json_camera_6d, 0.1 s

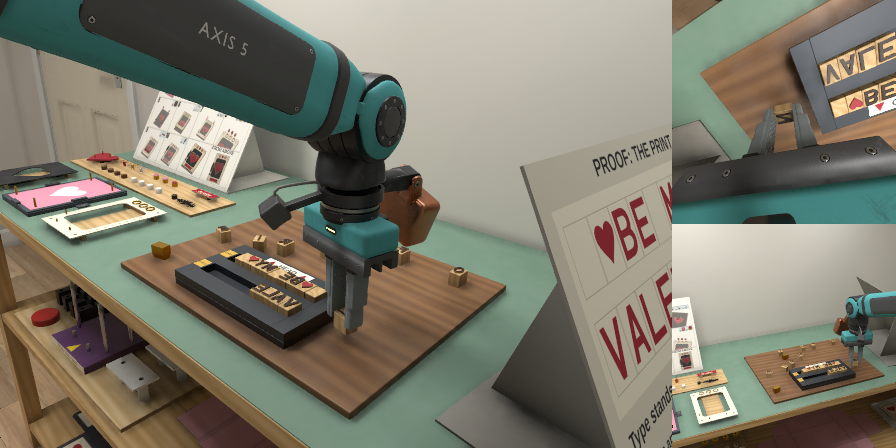R 10 100 567, -3 93 37, -60 -31 74, 23. Camera 351, 3 -93 -37
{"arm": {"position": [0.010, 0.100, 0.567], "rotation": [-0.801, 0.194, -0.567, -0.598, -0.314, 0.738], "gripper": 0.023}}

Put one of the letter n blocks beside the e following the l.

{"arm": {"position": [-0.009, 0.068, 0.567], "rotation": [-0.912, 0.119, -0.392, -0.408, -0.349, 0.844], "gripper": 0.000}}
